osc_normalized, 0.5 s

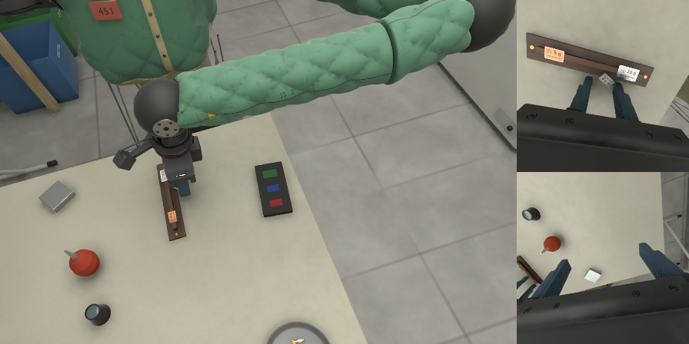R 690 -267 181, 0 0 -100, 0 -100 0, 110. L 556 69 14, 2 -13 -99, -99 -15 0, 34. Camera 934 204 609, -53 3 -85, 17 98 -8

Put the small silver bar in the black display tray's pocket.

[0.000, 0.000, 0.000, 0.000, 0.000, 0.000, -1.00, 0.015, 0.017, -0.003, 0.000, 0.000, 0.000, 0.38]
